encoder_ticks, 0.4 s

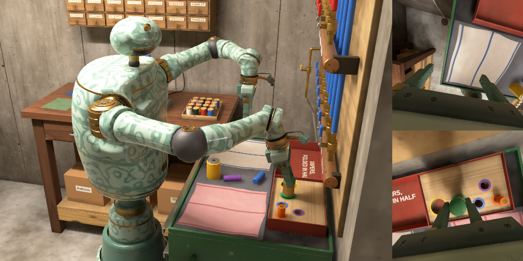R joints 98 29 -92 84 102 -93 85, 606 -151 90, 35 0 -94, -1 -100 0, 37. L joints 114 57 -99 115 -115 111 -159, 423 261 140, 0 0 -100, 0 -100 0, 110. Torso joints 362. Base. Camera 587 -1311 771, -21 89 -41, 97 23 -1
3161,2380,999,3005,3213,993,3015,37,3343,2696,918,3358,739,3312,244,110,362,0,0,2048

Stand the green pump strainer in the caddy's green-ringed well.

3128,2378,993,3002,3172,1024,3009,35,3343,2696,918,3359,739,3312,244,110,362,0,0,2048
